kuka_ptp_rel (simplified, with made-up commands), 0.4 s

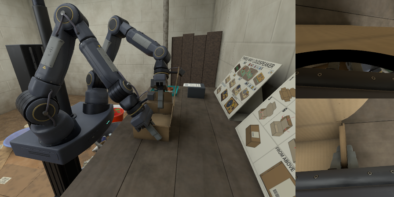R joints -64 48 -60 122 -68 -11 89, 500 -114 884, 62 2 -79, 3 -100 -1, 9. L joints -28 35 -10 89 18 51 10, 495 -26 972, 6 -50 -86, 1 -87 50, 18. Torso joints 461. Base. Camera 582 -580 1219, -23 90 -36, 97 24 -3

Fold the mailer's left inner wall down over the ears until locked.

R: PTP_REL {A1 0.55, A2 -0.42, A3 0.62, A4 -0.28, A5 -0.84, A6 0.39, A7 0.38}
R: GRIP(0.0)
L: PTP_REL {A1 -3.49, A2 -8.93, A3 -7.90, A4 2.29, A5 -14.92, A6 9.80, A7 3.53}
L: GRIP(40.0)
